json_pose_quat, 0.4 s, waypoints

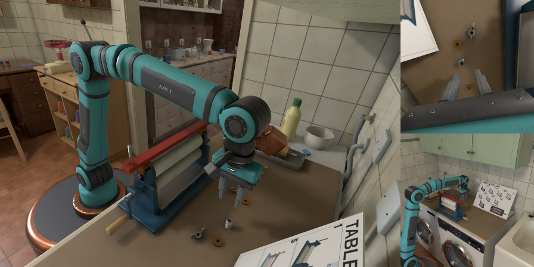R 689 -366 108, 0 1 -100, -87 49 1, 35. Base. Camera 626 -764 510, -6 87 -49, 99 10 7
{"arm": {"position": [0.689, -0.366, 0.108], "rotation": [0.001, -0.506, 0.863, 0.004], "gripper": 0.035}, "base": [0.000, 0.000, 0.000]}

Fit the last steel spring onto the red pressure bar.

{"arm": {"position": [0.697, -0.383, 0.082], "rotation": [0.002, -0.506, 0.863, 0.001]}}
